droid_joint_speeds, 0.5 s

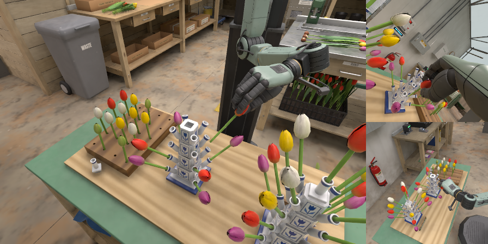R joints -41 -3 114 -75 -91 60, 524 73 1069, 38 -50 -78, 65 -45 61, 19, tips 19 37 149, 30 76 150, 8 75 150, -14 50 71. Torso joints 785. Camera 1029 113 1431, -68 -32 -66, -41 91 -2

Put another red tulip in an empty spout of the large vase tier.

[-0.06, 0.06, -0.14, -0.11, 0.00, 0.14, 0.96, 0.000, 0.000, 0.000, 0.000, 0.000, 0.000, 0.000, 0.000, 0.000, 0.000, 0.000, 0.000, 0.000]
